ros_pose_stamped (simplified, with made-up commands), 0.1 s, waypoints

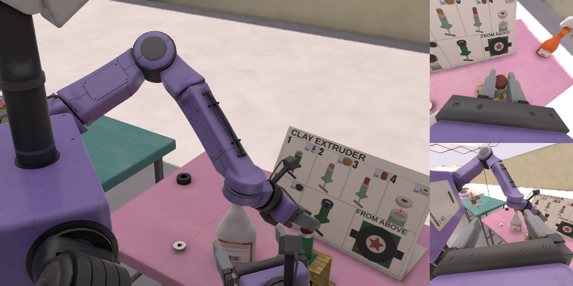R 335 -192 366, 14 99 -7, 99 -13 8, 94. L 588 9 200, 77 -4 -64, -6 -100 0, 26. Base. Camera 44 -737 875, 34 81 -47, 92 -39 0
right_pose: {position: {x: 0.3346, y: -0.1919, z: 0.3664}, orientation: {x: -0.533, y: -0.501, z: -0.532, w: 0.427}}
right_gripper: {position: 0.0940}
left_pose: {position: {x: 0.5878, y: 0.0090, z: 0.2001}, orientation: {x: 0.904, y: -0.028, z: 0.427, w: 0.011}}
left_gripper: {position: 0.0260}
base: {forward: 0.0000, left: 0.0000, turn_left: 0.000}

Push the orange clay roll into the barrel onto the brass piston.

right_pose: {position: {x: 0.3351, y: -0.1916, z: 0.3662}, orientation: {x: -0.533, y: -0.501, z: -0.532, w: 0.427}}
left_pose: {position: {x: 0.5879, y: 0.0097, z: 0.1929}, orientation: {x: 0.905, y: -0.025, z: 0.423, w: 0.017}}
left_gripper: {position: 0.0235}
base: {forward: 0.0002, left: 0.0000, turn_left: -0.001}
